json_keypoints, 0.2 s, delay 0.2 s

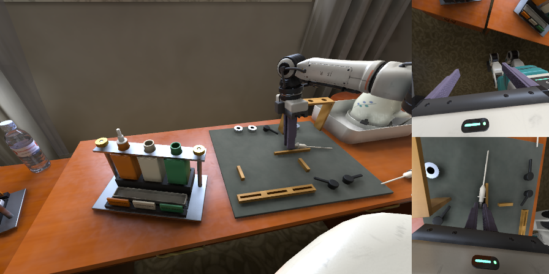R 381 -566 32, -26 -3 -96, -82 54 20, 13. L 280 301 366, 0 0 -100, 0 -100 0, 128. Base. Head -34 37. Camera 142 -48 432, 66 -44 -61, -56 -83 0
{"right": {"points": [412.2, -561.8, 147.2, 394.2, -575.0, 28.2, 366.9, -556.8, 35.0]}, "left": {"points": [280.3, 301.3, 486.3, 280.6, 227.1, 366.4, 280.3, 375.1, 366.2]}, "base": [0.0, 0.0, 0.000], "head": [-0.593, 0.652]}

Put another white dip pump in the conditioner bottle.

{"right": {"points": [412.4, -561.8, 155.3, 389.0, -571.4, 37.6, 372.5, -560.4, 41.7]}, "left": {"points": [280.3, 301.3, 486.4, 280.6, 227.0, 366.5, 280.3, 375.0, 366.2]}, "head": [-0.592, 0.652]}
